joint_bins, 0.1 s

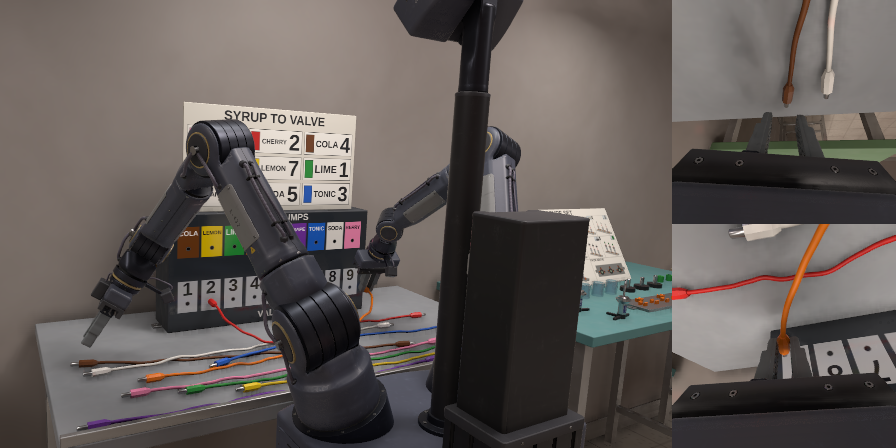R joints 3 28 6 105 -64 28 57, 566 -237 90, 52 -8 -85, 14 99 0, 14. L joints -1 34 -24 92 -51 43 93, 510 468 62, 12 51 -85, -97 23 0, 29. Torso joints 502. Base. Camera -673 622 475, 85 -51 -14, -51 -86 5

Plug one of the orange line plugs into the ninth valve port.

134 131 133 124 133 127 113 1 128 128 128 128 128 128 128 67 128 128 128 128
